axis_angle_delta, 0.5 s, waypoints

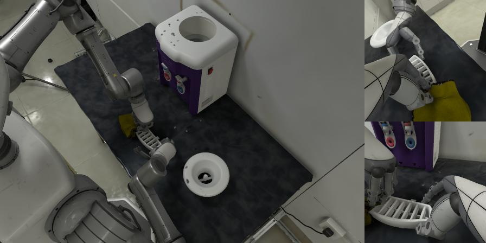R 441 -25 30, 11 56 -82, 98 -19 0, 39, tips 14 22 134, 24 77 136, 7 77 135, -12 71 131. L 456 92 54, -7 22 -97, 19 96 21, 1, tips 16 -37 135, 26 -53 135, 9 -54 137, -11 -51 131. Base. Camera 100 -424 1088, 41 32 -85, 64 -77 1

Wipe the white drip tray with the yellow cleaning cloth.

right position: -0.1 0.0 0.0; rotation: 0.12 -0.30 -0.95 0.6; gripper: 2.4; thumb: 0.0 1.8 -0.3; index: 0.0 -1.1 -0.3; middle: 0.0 -0.6 -0.1; ring: 0.0 0.0 0.0
left position: 0.6 2.2 1.2; rotation: 0.13 -0.92 0.37 0.4; gripper: 0.0; thumb: 0.5 -3.8 -1.8; index: -0.7 2.1 -1.1; middle: -0.4 1.3 -0.7; ring: 0.0 0.0 0.0
base: 0.0 0.0 0.0
